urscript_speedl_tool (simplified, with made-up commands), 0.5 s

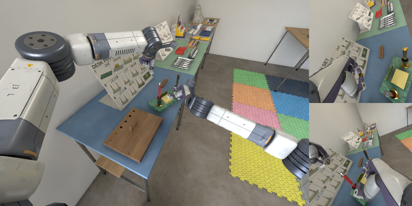R 81 422 524, -77 44 46, 51 0 86, 16, tips 17 25 106, 17 69 108, 6 43 74, -10 40 66, -21 39 59. L -22 353 611, 0 100 0, 21 0 -98, 1, tips 18 -34 106, 19 -57 108, 6 -45 63, -10 -43 56, -22 -42 51. Head 12 44. Camera 1350, 0 69 72, 100 0 0

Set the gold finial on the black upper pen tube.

right: speedl(in_tool([0.000, 0.000, 0.000, 0.00, 0.00, 0.00]), a=5)
right: rq_move(212)
right: set_thumb([0.000, 0.000, 0.000])
right: set_index([0.000, 0.000, 0.000])
right: set_middle([0.000, 0.000, 0.000])
right: set_ring([0.000, 0.000, 0.000])
right: set_little([0.000, 0.000, 0.000])
left: speedl(in_tool([0.014, -0.016, -0.011, 0.00, 0.00, -0.05]), a=5)
left: rq_move(255)
left: set_thumb([0.000, 0.000, 0.000])
left: set_index([0.000, 0.000, 0.000])
left: set_middle([0.000, 0.000, 0.000])
left: set_ring([0.000, 0.000, 0.000])
left: set_little([0.000, 0.000, 0.000])
set_head([0.00, 0.00])
